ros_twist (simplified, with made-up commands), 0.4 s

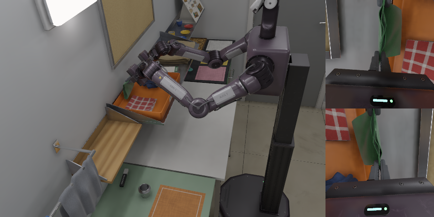R 763 30 510, 77 24 -59, 61 0 79, 4. L 762 150 509, 76 -24 -60, -62 0 -79, 4. Base. Camera 117 1398 1324, 28 -75 -59, -95 -28 -8

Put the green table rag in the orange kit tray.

right_twist: {linear: {x: -0.006, y: 0.002, z: -0.033}, angular: {x: -0.01, y: 0.04, z: 0.00}}
right_gripper: {position: 0.001}
left_twist: {linear: {x: -0.007, y: 0.002, z: -0.032}, angular: {x: -0.01, y: 0.04, z: 0.00}}
left_gripper: {position: 0.000}
cmd_vel: {linear: {x: 0.000, y: 0.000}, angular: {z: 0.000}}
